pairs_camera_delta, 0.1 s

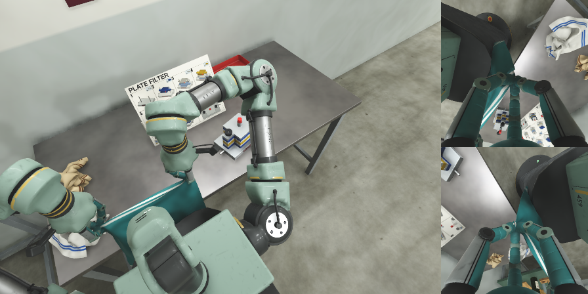R -98 79 656, 5 57 82, -45 75 -49, 1, tips 0 -6 147, 7 6 146, -8 6 146. L -317 202 584, 5 57 82, -100 7 1, 0, tips 0 5 146, 9 -2 143, -6 -3 145. Base. Camera 913, -5 -57 -82

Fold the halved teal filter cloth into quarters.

R: position x=-3 y=-4 z=+4 rotation rx=-0.3 ry=+0.1 rz=-0.1 grip=+43 thumb thumb_x=+0 thumb_y=+33 thumb_z=-25 index index_x=-36 index_y=-23 index_z=-36 middle middle_x=+36 middle_y=-22 middle_z=-36 | L: position x=-3 y=-4 z=+4 rotation rx=-0.2 ry=+0.2 rz=-0.1 grip=+39 thumb thumb_x=+0 thumb_y=-28 thumb_z=-22 index index_x=-32 index_y=+15 index_z=-28 middle middle_x=+34 middle_y=+19 middle_z=-34 | base forward=+2 left=+0 turn_left=+0.0
